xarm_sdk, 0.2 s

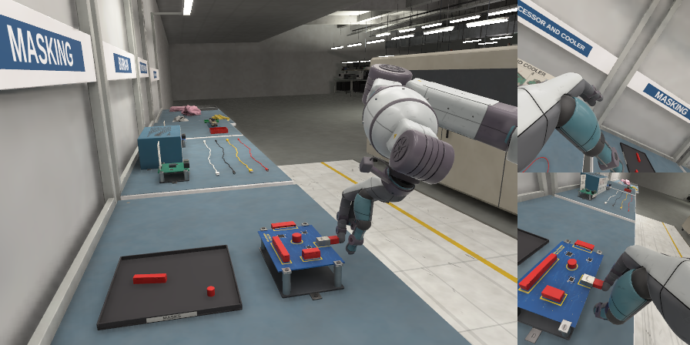R 533 -443 71, 28 -9 -96, -30 -95 0, 15, tips 22 33 153, 23 83 155, 9 55 93. L 709 41 360, 19 -92 -34, -96 -10 -26, 119, tips 21 14 152, 30 -130 154, 6 -130 154. Base. Camera 1048 144 434, -44 -86 -26, -88 47 -3
right.set_servo_cartesian([532.6, -443.2, 71.4, -179.8, -17.1, -17.4])
right.set_gripper_position(108)
right.move_thumb(21.7, 33.2, 153.5)
right.move_index(22.6, 82.9, 154.6)
right.move_middle(8.9, 54.6, 92.9)
left.set_servo_cartesian([708.8, 40.9, 359.8, -142.5, -64.6, -119.0])
left.set_gripper_position(850)
left.move_thumb(21.4, 13.5, 151.9)
left.move_index(29.9, -129.6, 153.6)
left.move_middle(5.8, -130.1, 154.5)
base.move(0.0, 0.0, 0.0)

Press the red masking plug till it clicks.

right.set_servo_cartesian([538.9, -445.8, 71.5, -179.8, -18.3, -16.1])
right.set_gripper_position(112)
right.move_thumb(21.8, 32.9, 153.5)
right.move_index(22.7, 83.4, 154.7)
right.move_middle(8.8, 54.6, 93.1)
left.set_servo_cartesian([713.2, 39.0, 357.1, -143.0, -64.6, -118.5])
base.move(0.1, -0.2, 0.0)
